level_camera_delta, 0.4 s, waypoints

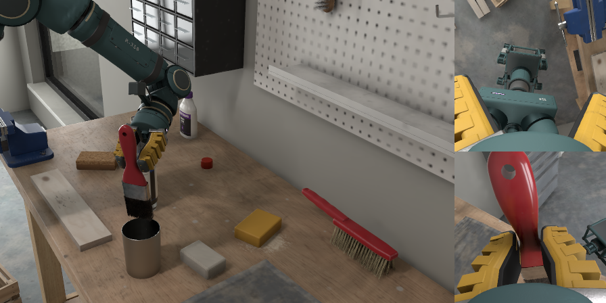R -162 448 825, -26 44 -86, -96 0 29, 20. L -806 288 1228, 0 100 0, 100 0 5, 87. Camera 714, 1 46 89, 100 -2 0

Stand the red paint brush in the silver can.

R501515502499500499491 L501500500500500500501
